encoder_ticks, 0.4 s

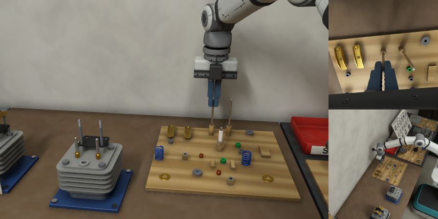R joints -22 54 60 0 66 21, 711 257 111, 0 0 -100, 1 -100 0, 4. Torso joints 534. Base. Camera -137 285 450, 91 12 -40, 13 -99 0
1802,2663,2726,2046,2804,2290,4,534,0,0,2048

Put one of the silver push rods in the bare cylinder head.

1802,2651,2711,2046,2832,2290,0,534,0,0,2048
